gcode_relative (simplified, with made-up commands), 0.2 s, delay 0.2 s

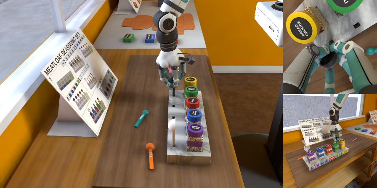R 521 200 106, -14 -1 -99, 99 -4 -14, 6, tips 0 -9 147, 12 -4 145, 7 10 146, -7 10 146, -11 -3 147. Base. Camera 545 1164 660, 9 -84 -53, -100 -8 -4

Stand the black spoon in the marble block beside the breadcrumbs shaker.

G91 G1 X0.0 Y0.0 Z0.0 A0.0 B0.0 C0.0 S13.6
M100 (thumb) 0.0 -10.5 5.0
M100 (index) 9.4 -2.2 5.0
M100 (middle) 5.6 9.9 6.0
M100 (ring) -5.0 9.9 5.6
M100 (little) -9.5 -2.2 4.6
